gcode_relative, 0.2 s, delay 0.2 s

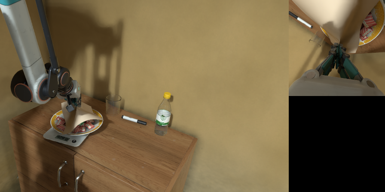R 590 -334 153, 60 -30 -74, 25 95 -18, 1. Camera -305 -297 659, 83 -32 -46, -30 -95 12

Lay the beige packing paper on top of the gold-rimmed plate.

G91 G1 X0.4 Y-5.3 Z-1.0 A-0.1 B-0.1 C-4.7 S0.0
